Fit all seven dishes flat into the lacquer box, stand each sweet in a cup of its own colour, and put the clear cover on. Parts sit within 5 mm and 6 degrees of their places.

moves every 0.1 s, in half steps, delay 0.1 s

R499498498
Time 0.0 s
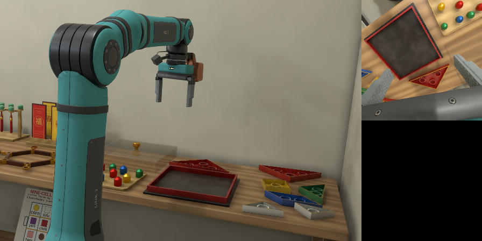C510 R498548593500600500416500554110

R499498498 E490497
E465489
E432480
E406472
E399470
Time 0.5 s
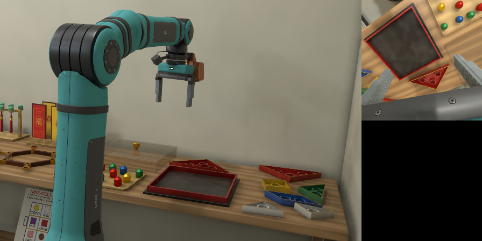C510 R498548593500600500416500554110

E416474
hold
hold
hold
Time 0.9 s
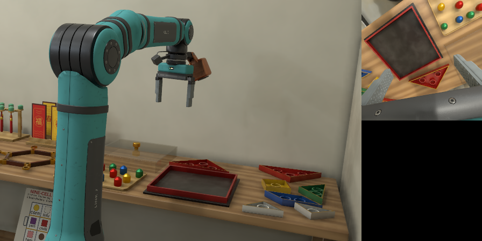C510 R498548593500600500416500554110

hold
hold
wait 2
E505506
E524527
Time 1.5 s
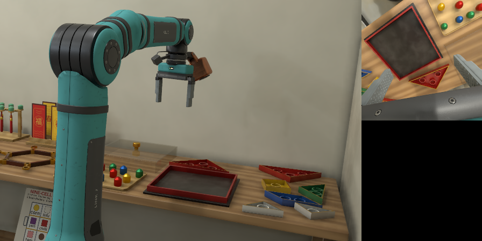C510 R498548593500600500416500554110

E554560
E583592
E600610
E597607
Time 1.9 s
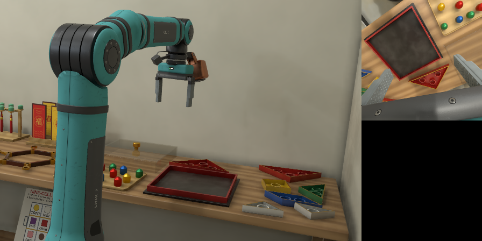C510 R498548593500600500416500554110

E574582
hold
hold
hold
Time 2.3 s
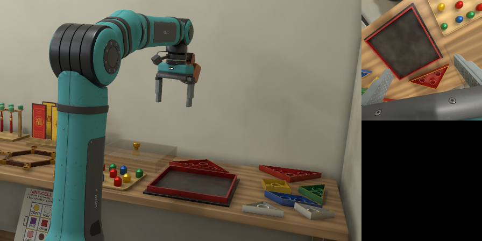C510 R498548593500600500416500554110

hold
hold
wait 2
R513506494500498500460
R530518488500498500460
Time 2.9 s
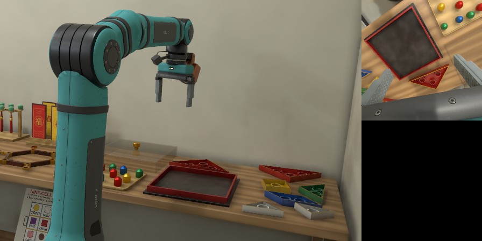C510 R498548593500600500416500554110

R564540478500494500460
R594558469500492500460
R619572461500490500477
R635578456502488499500
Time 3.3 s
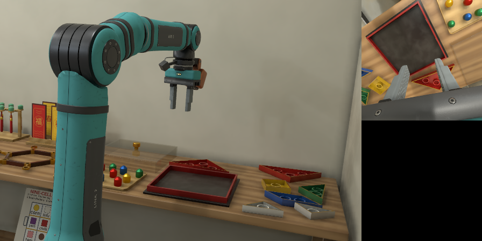C510 R504552591500600500415500552047

R639580453502488499500
R643582452502488499500
R643582453499488498500
R644582452499488498500
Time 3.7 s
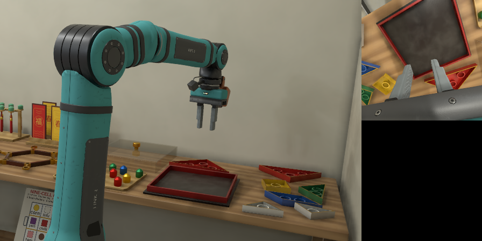C510 R528567583499600500411499546034

R644582453499488498500
R644582454499488498500
R644580454501486497500
R644582455501486497500
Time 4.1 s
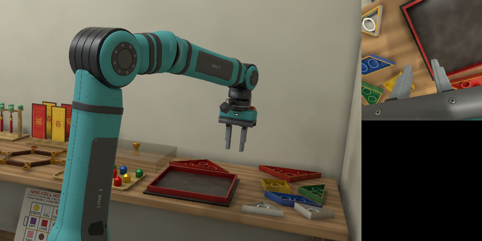C510 R552581576499600500408499540034

R643582454501486497500
R643582453499488498500
R637580456499488498500
R625576459499490498500
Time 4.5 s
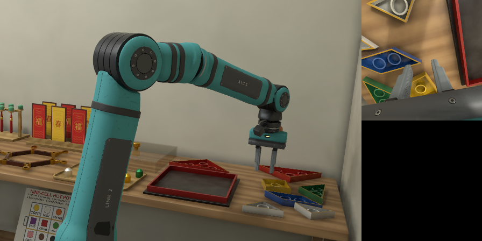C510 R576595569499600501405499533034

R597560468499492498500
R566540477499494498500
R534520490
hold
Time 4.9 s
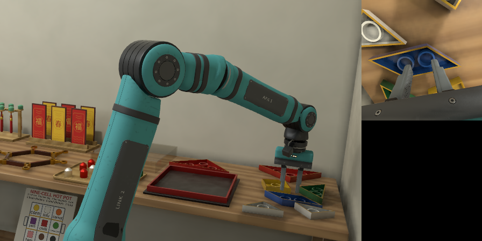C510 R594606563499600500404499528034

hold
hold
hold
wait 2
R496494499
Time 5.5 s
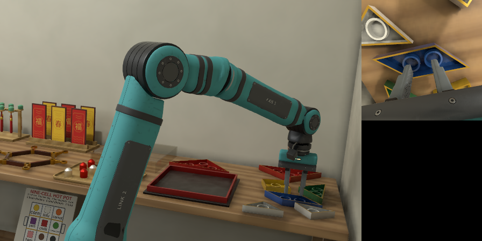C510 R596607563500600500404500527034

hold
hold
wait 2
R498504499
R498512499
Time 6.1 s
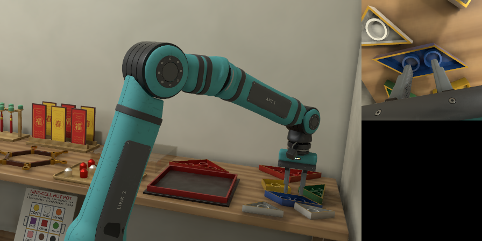C510 R596607563500600500404500527034

R498526499
R496534501
R496532501
R498522501500500500495
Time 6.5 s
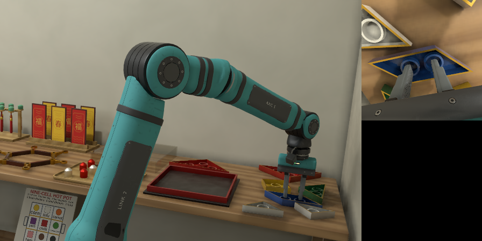C510 R596611562500600500404500527034

R498510499
R498504499500500500495
hold
R498498499500500500495
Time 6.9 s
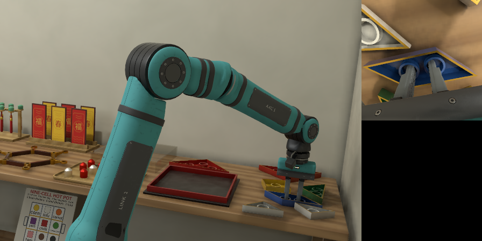C510 R596614563500600500404500527025

hold
R498496499
R498488501
R498478501500500500495
R496460501502502499500
R490446503502506499500
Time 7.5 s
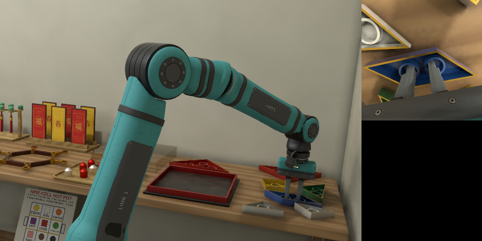C510 R596613563499600500404500527023

R472442512500522500500
R452452522500538500500
R426470537498560501500
R408484545500576500500
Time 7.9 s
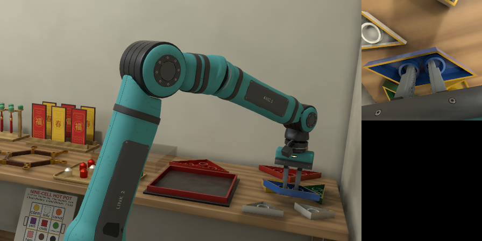C510 R593605564499600500407499536023

R394492552500588500500
R390496554500592500500
R387498556500592500500
R388496555500592500500
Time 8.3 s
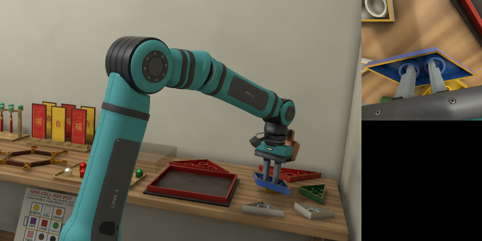C510 R577603572500600500433500574023

R387496555500594500500
R390496554502594501500
R393496551502590501500
R403500548502582500500
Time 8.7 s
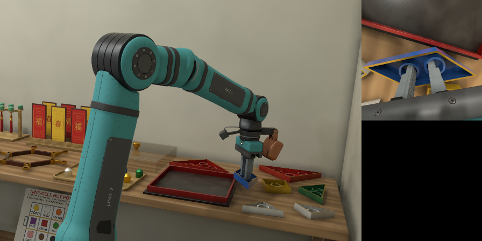C510 R559603582500600500480500598023

R423508537500564502500
R447516525500544502500
R471516512500524502500
hold
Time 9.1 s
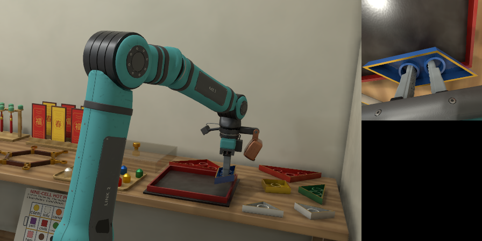C510 R545604588500600500520500598023

hold
hold
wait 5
R501498498
R501502498
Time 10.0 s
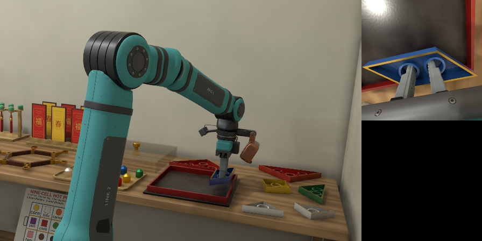C510 R543606589500600500525500597023

R501506498
R500508498
R500510498
R500510498
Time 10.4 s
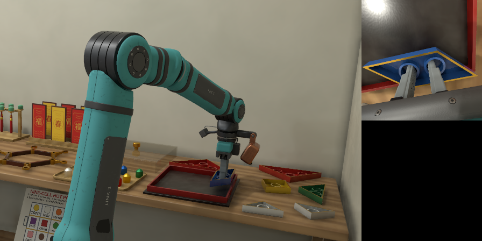C510 R544607589500600501525500597023

R500512498
R500512500
R500512500
R502512500
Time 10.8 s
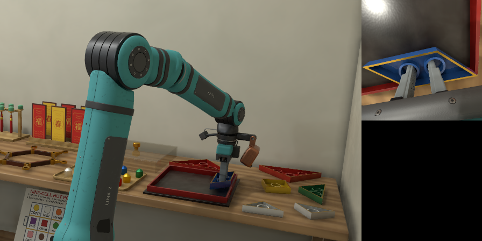C510 R544610589500600501525500597023

R502510500
R500508498
R500504498
hold
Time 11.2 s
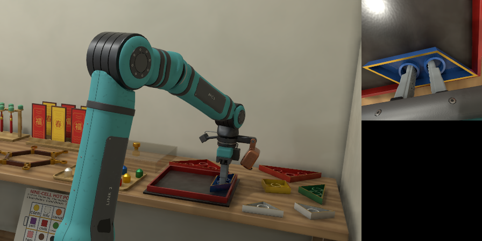C510 R544612589500600501525500597023

hold
R500500500500500500510
R500500500500500500508
hold
R498498499
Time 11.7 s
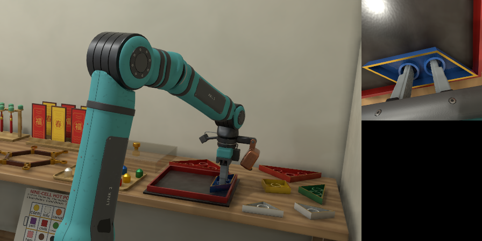C510 R544612589500600500525500597031

R498494499
R498480499
R500464498
R502452500
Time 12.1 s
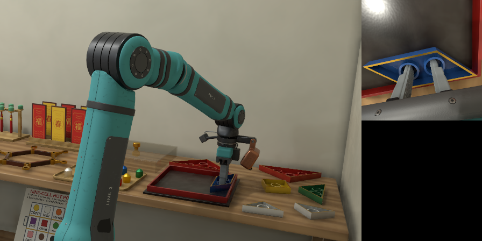C510 R544611589500600500525500597031

R510452499
R532464502500496500500
R561480505500490500500
R596494511500486500500
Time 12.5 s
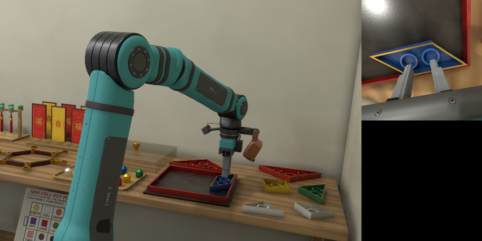C510 R547604589500600500524500597031

R623502514500482500513
R639506518500480500500
R643510516500478498500
R638510515500480498500
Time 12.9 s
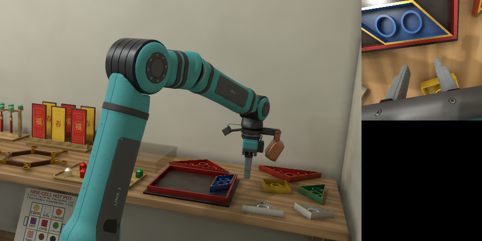C510 R567604592499600500514500599044

R626510513500482498500
R599508511500486498500
R569506508500490498500
R536502504
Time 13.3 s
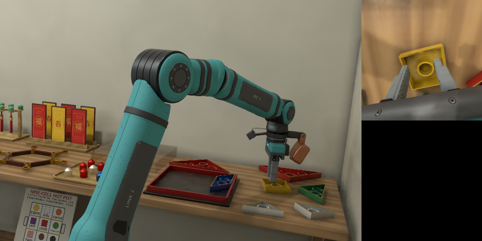C510 R587607594499600500504500600044

hold
hold
hold
hold
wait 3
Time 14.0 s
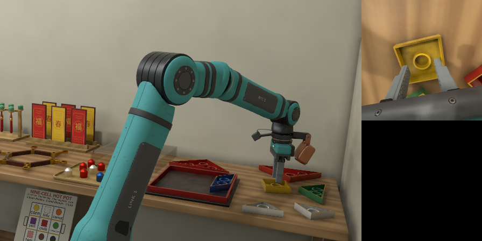C510 R590607595500600500502500600044

R496496500
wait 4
R498504500
R498512500
R498526500
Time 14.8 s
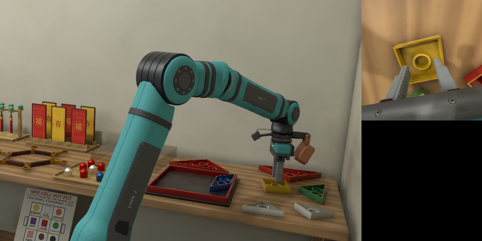C510 R590607595500600500502500600044

R498532500
R498530498
R498522498500500500495
R498512498
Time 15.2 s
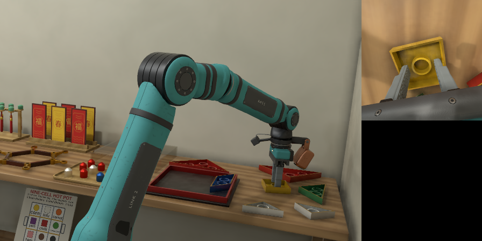C510 R590612595500600500502500600044

hold
R498500500
hold
hold
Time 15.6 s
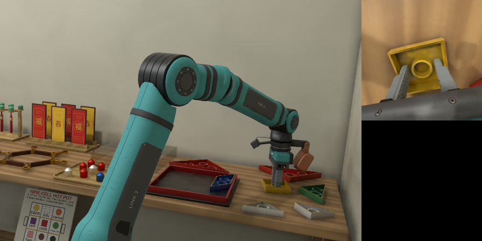C510 R590614595500600500502500600044

R498498500500500500495
hold
R498498498500500500495
hold
R498496498
R498488500
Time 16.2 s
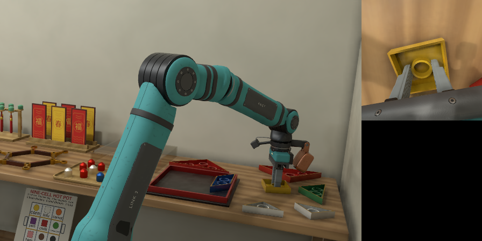C510 R590614595500600500502500600034

R496478500
R494458498502498500500
R486444496502496500500
R464436489500492500500
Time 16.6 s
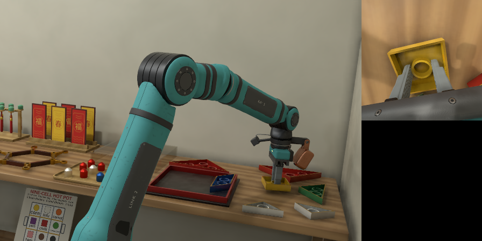C510 R590610595500600500502500600034

R436440481500486500500
R398456470500478500500
R371474460500472500500
R352488455500470500500
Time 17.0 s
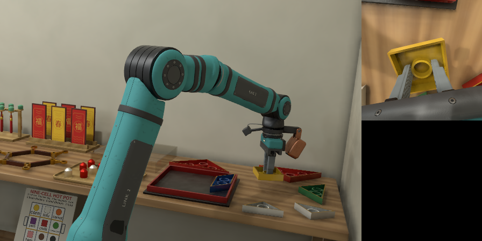C510 R579602592500600500493500600034

R346494454500468500500
R345496452500468500500
R344496453500466500500
R343500453500466502500
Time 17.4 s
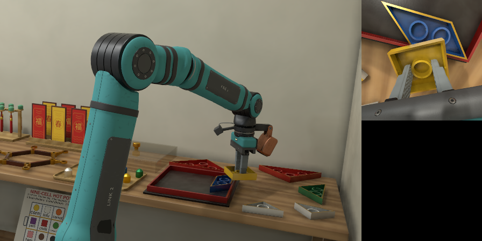C510 R554601584500600500475500597034

R345504454499466502500
R353512454499468502500
R366518458500472500500
R394518468500478500500
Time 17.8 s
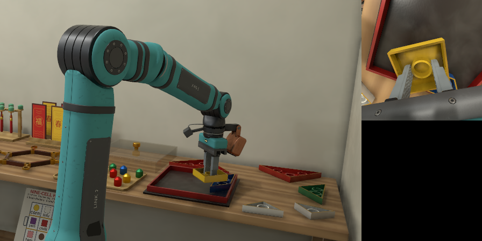C510 R529602577500600500457500590034

R426514478502484501500
R458506489
hold
R495498497499500502500
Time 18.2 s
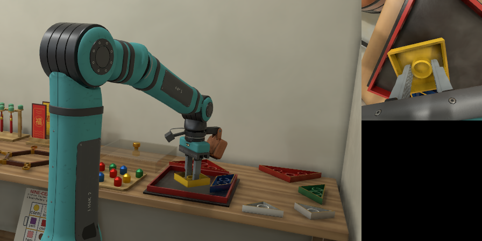C510 R516605573500600501449500586034

hold
hold
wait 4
R501496498
hold
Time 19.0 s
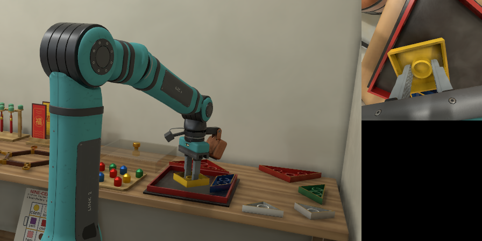C510 R516605573500600500449500586034

hold
R499500497
R499502497
R499506497
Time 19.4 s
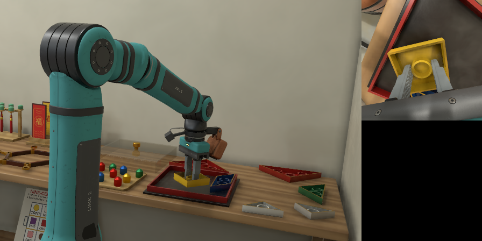C510 R516605573500600500449500586034

R499508497
R498510499
R498510499
R498512499
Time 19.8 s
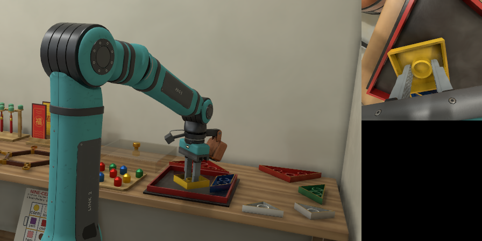C510 R516607573500600500449500586034

R501512498
R501512498
R501512498
R499512497
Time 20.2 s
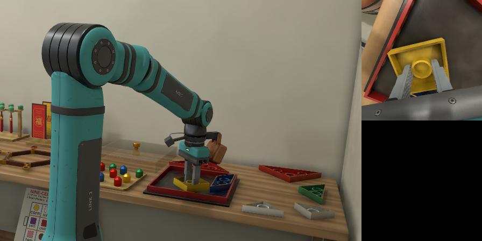C510 R517609573500600500449500586034

R499510497
R501508498
R501506498
R500504500
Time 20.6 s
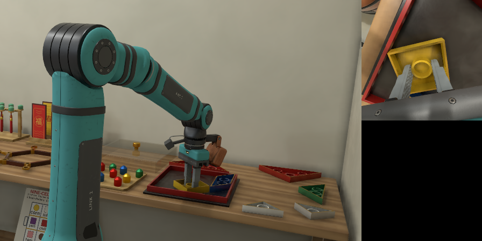C510 R517611573500600500449500586034

R498502499
hold
hold
R498500499500500500510
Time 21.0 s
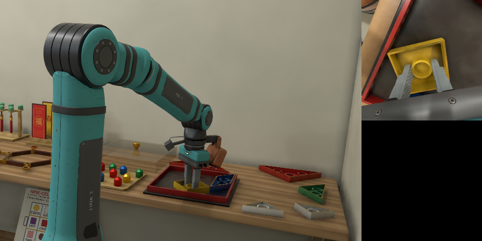C510 R517612573500600500449500586034

R498500499500500500508
hold
hold
R499488497
R499472497
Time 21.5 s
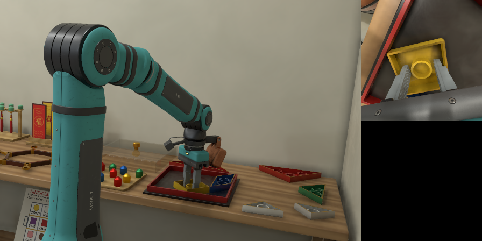C510 R517612573500600500449500586042

R508446495
R519418488
R545410475
R575422456
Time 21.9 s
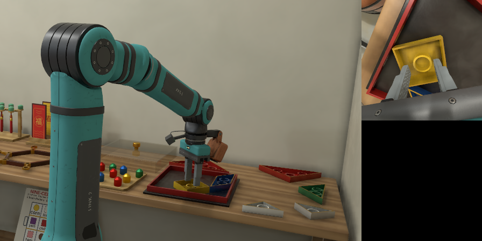C510 R518605572500600500449500586042

R606450439500498500495
R626478428500496500500
R637504423500496500495
R641526421501496498500
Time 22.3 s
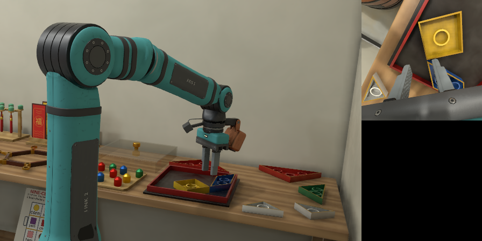C510 R532595564499600500448500586037

R639544423501496498495
R632556427499496497500
R610554437498496499497
R582542453
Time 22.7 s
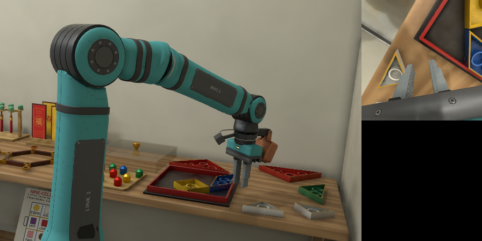C510 R555601552499600501446499584027

R550526470
R524512485
hold
hold
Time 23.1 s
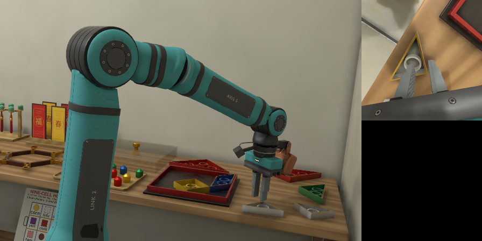C510 R567607546499600500446499584024

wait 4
R497498501
hold
hold
R498504499
R498512499
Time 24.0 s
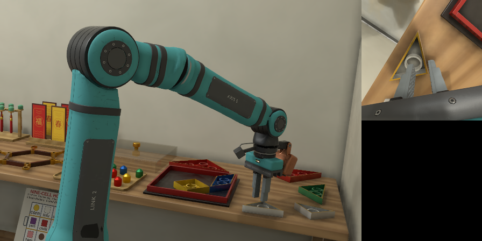C510 R567607546500600500446500584024

R498526499
R497532501
R497530501
R497522501501500498495
